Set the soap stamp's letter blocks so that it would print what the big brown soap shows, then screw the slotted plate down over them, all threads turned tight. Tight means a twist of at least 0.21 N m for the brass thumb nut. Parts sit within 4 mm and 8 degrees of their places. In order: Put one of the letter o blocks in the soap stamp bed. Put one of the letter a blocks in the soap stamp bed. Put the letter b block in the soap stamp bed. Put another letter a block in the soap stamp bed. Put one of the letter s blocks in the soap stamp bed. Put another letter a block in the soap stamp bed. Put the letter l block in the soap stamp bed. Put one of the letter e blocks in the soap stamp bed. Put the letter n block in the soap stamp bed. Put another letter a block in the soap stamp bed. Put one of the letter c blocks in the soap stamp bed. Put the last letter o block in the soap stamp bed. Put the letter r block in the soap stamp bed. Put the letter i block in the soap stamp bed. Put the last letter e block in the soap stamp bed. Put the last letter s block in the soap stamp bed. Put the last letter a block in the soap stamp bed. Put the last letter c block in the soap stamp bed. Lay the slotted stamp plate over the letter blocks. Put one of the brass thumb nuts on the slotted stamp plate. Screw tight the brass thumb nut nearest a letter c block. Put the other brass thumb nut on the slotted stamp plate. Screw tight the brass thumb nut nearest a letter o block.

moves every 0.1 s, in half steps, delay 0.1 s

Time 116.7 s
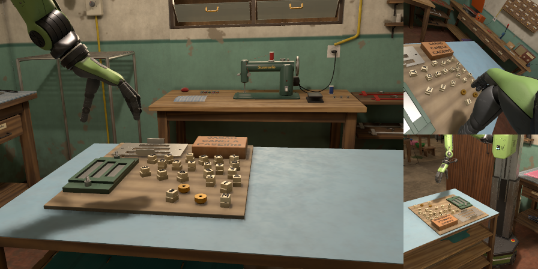C516 R446551468500600500598500519096t515488623i521606624m504606625r487607622e394440438

hold
B500500497
B500500490
B500500480
B501500469
B501500459
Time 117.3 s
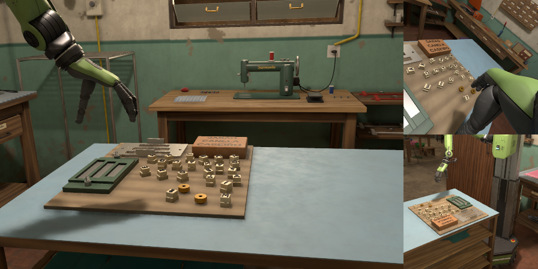C516 R443551461500600500599500514096t515488623i521606624m504606625r487607622e390440434

R498500498 B501500451
R498500498 B501500444
R498500498 B501500436
B501500430
B501500425
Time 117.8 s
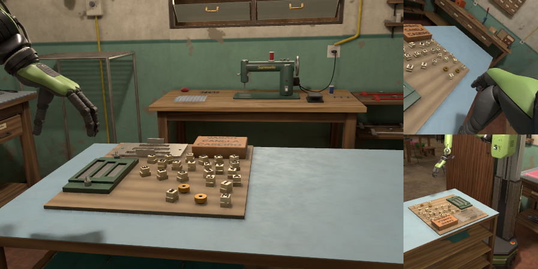C516 R425551434500600500600500492096t515488623i521606624m504606625r487607622e367440419

B501500421
B501500419
B502500419
B502500418
R500500500 B501500419
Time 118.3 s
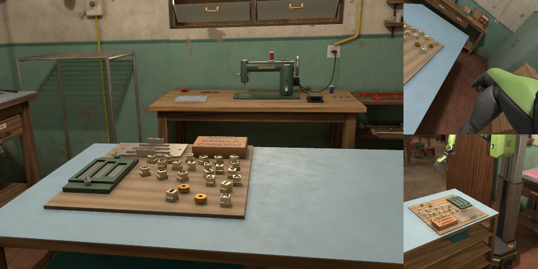C516 R392551404500600500593500463096t515488623i521606624m504606625r487607622e332440407

B501500421
B501500426
B501500431
B501500438
B501500444
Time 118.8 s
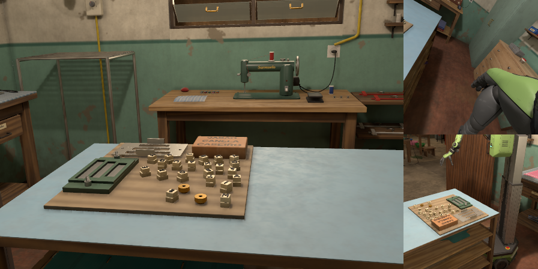C516 R355551387500600500580500440096t515488623i521606624m504606625r487607622e298441405

R502498502 B501500453
B501500462
B501500471
R504500500 B500500481
B499500492
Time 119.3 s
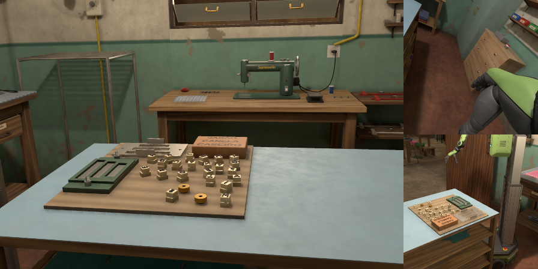C516 R336551382500600500571500430096t515488623i521606624m504606625r487607622e282440408

R504500502 B493500499
B479500501
B464500501
B455500500
B457500500
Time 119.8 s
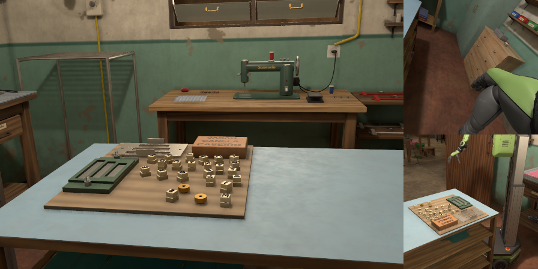C516 R327552391500600500571500430096t515488623i521606624m504606625r487607622e273440417

B469500500
B486500501
B498500505
B503500512
B502500522
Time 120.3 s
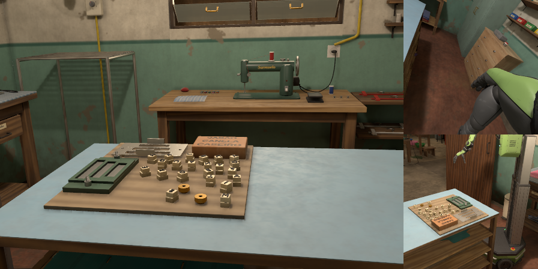C516 R324552397500600500572500431096t515488623i521606624m504606625r487607622e269440423

R498496504 B501500531
B501500539
R502498502 B502500547
R506502498 B502500555
B502500562
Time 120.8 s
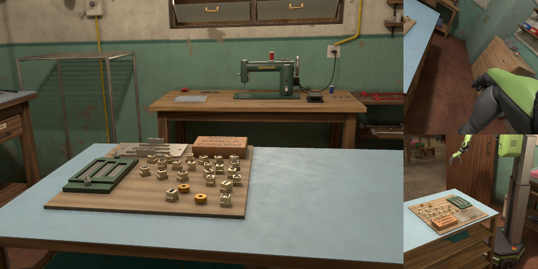C516 R347551402500600500582500442096t515488623i521606624m504606625r487607622e289440419

R502500502 B503500568
B503500572
B503500576
B503500579
B503500582
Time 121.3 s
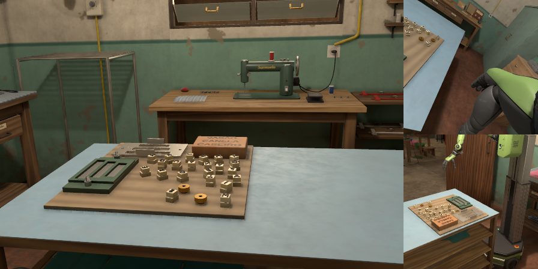C516 R385551420500600500594500467096t515488623i521606624m504606625r487607622e325440421

B503500584
R500498502 B503500585
B504500584
B504500581
B503500579
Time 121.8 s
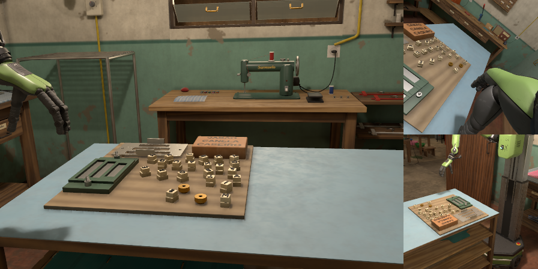C516 R420551452500600500600500497096t515488623i521606624m504606625r487607622e363440435

B502500576
B503500571
B503500564
B503500558
B502500551
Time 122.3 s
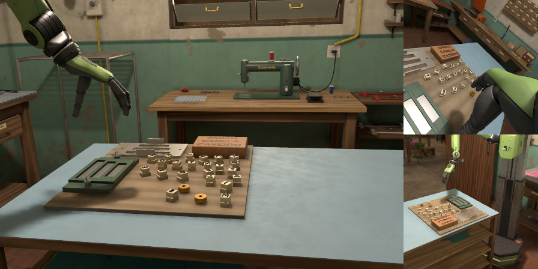C516 R441551486500600500598500522096t515488623i521606624m504606625r487607622e390440454

R498500498 B502500544
B501500535
B501500526
B501500517
R498500496 B500500509
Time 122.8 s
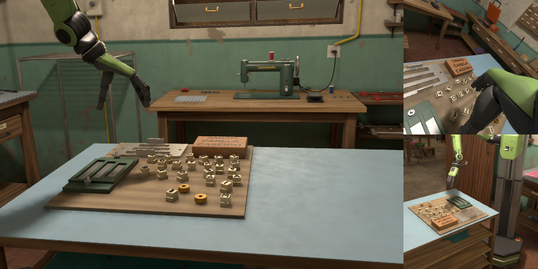C516 R448551503500600500594500534096t515488623i521606624m504606625r487607622e401440466

hold
hold
R500498500
hold
hold
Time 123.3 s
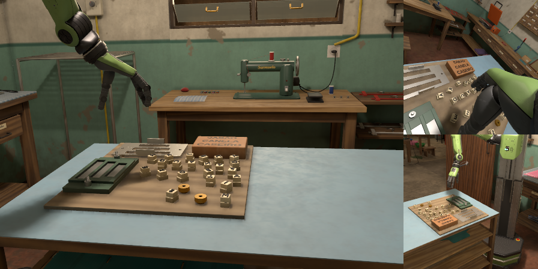C516 R448551503500600500594500534096t515488623i521606624m504606625r487607622e401440465

hold
hold
hold
Ri499500500m500490500r500497501
Ri497500500m500466493r500476499
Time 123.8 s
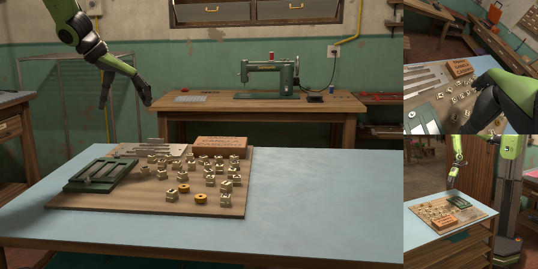C516 R448551503500600500594500534096t515488623i521606624m504604625r487606622e401440465

Ri495500500m501445471r501442481
Ri495500500m502452457r502441455
Rm501474462r503463450
hold
Rm501498493
